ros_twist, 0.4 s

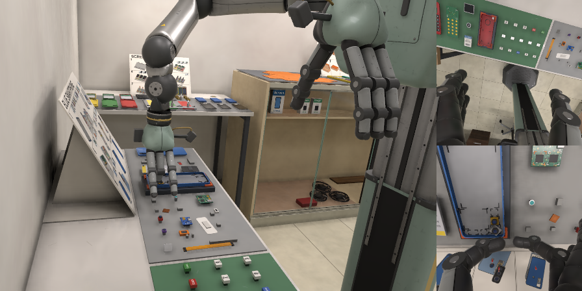R 504 -266 907, 3 0 -100, 8 100 1, 10, tips 0 -15 129, 23 102 129, 0 13 131, -23 98 133. L 408 196 1191, 0 0 -100, 0 -100 0, 126, tips 0 76 145, 23 -74 147, 0 -74 147, -23 -74 147. Base. Camera 769 556 1282, -45 -84 -30, -89 44 9

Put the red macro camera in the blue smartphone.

right_twist: {linear: {x: 0.043, y: 0.215, z: 0.003}, angular: {x: -0.02, y: 0.09, z: -0.15}}
right_gripper: {position: 0.010}
right_thumb: {thumb_x: 0.000, thumb_y: 0.000, thumb_z: 0.000}
right_index: {index_x: 0.000, index_y: 0.000, index_z: 0.000}
right_middle: {middle_x: 0.000, middle_y: 0.000, middle_z: 0.000}
right_ring: {ring_x: 0.000, ring_y: 0.000, ring_z: 0.000}
left_twist: {linear: {x: 0.001, y: 0.003, z: -0.001}, angular: {x: 0.00, y: 0.00, z: 0.00}}
left_gripper: {position: 0.126}
left_thumb: {thumb_x: 0.000, thumb_y: 0.000, thumb_z: 0.000}
left_index: {index_x: 0.000, index_y: 0.000, index_z: 0.000}
left_middle: {middle_x: 0.000, middle_y: 0.000, middle_z: 0.000}
left_ring: {ring_x: 0.000, ring_y: 0.000, ring_z: 0.000}
cmd_vel: {linear: {x: 0.000, y: 0.000}, angular: {z: 0.000}}
